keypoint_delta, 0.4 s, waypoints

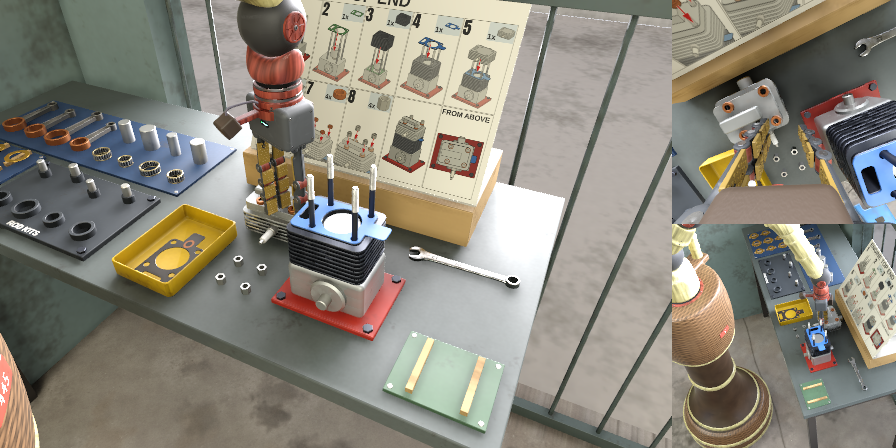R -79 462 629, 0 100 0, 66 0 -75, 46. Camera 542, -1 62 78, 100 1 0

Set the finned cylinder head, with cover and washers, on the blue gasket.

R500500500506500493494500507
